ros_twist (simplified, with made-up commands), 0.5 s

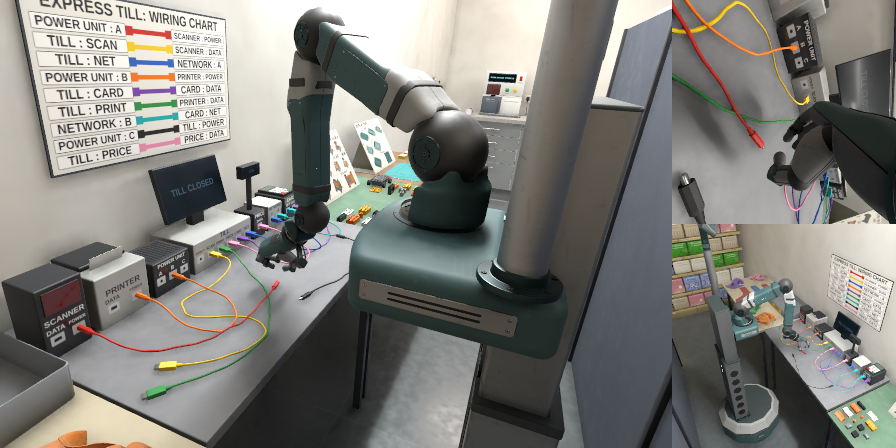R 464 -201 844, 5 -47 -88, 99 12 -1, 10, tips 17 29 107, 17 65 108, 6 43 74. Base. Camera -24 630 1343, 35 -87 -36, -92 -39 5

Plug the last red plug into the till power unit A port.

twist: {linear: {x: 0.004, y: 0.028, z: -0.055}, angular: {x: -0.12, y: -0.04, z: 0.15}}
gripper: {position: 0.011}
thumb: {thumb_x: 0.000, thumb_y: 0.000, thumb_z: 0.000}
index: {index_x: 0.000, index_y: 0.000, index_z: 0.000}
middle: {middle_x: 0.000, middle_y: 0.000, middle_z: 0.000}
cmd_vel: {linear: {x: 0.000, y: 0.000}, angular: {z: 0.000}}
